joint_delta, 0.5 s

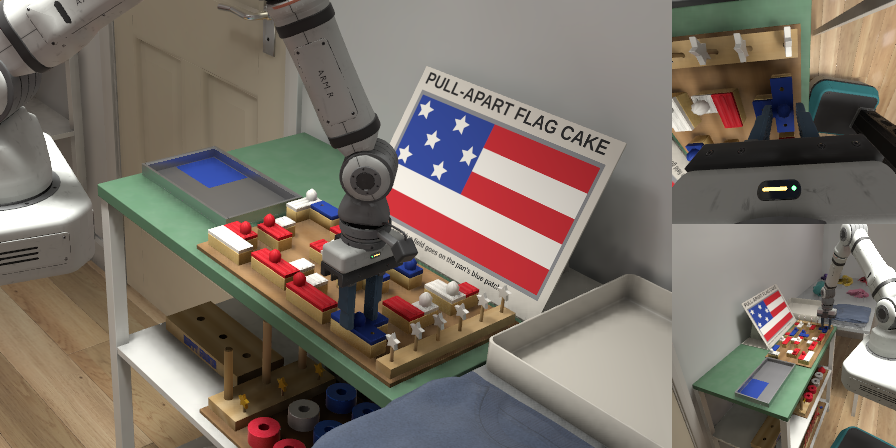R joints 35 48 106 1 26 41, 483 -295 52, 0 0 -100, -97 -23 0, 34. Torso joints 583. Base. Camera -118 -1354 803, 42 79 -45, 89 -44 5

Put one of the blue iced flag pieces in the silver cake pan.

R500501499500500500466 B500500500
